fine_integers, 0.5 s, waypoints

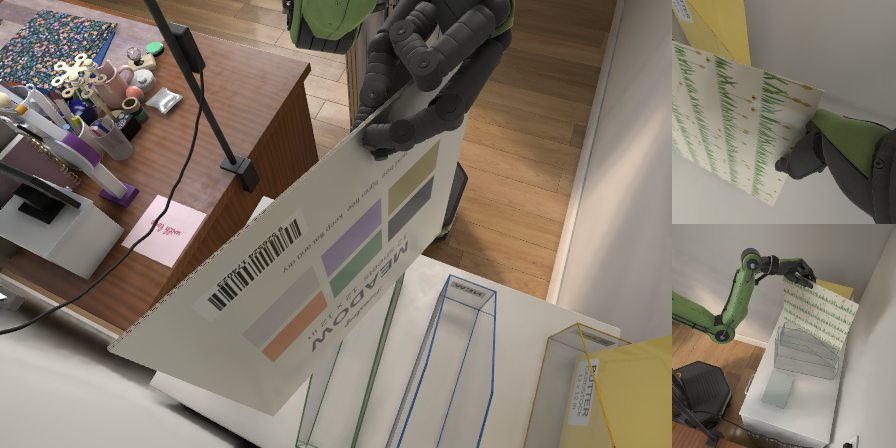R 625 -375 597, 46 -82 -34, 87 50 -2, 0, tips 16 42 124, 22 54 125, 6 53 125, -10 43 56. Camera 777 -441 794, -45 9 -89, 35 93 -8
62511,-37483,59704,9820,17279,-7164,0,1556,4194,12395,2243,5437,12519,567,5267,12517,-999,4277,5562

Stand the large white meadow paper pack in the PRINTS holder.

62661,-37020,56696,8250,17691,-8230,0,1554,7694,10395,1970,3709,11712,448,3441,11410,-995,4196,5611
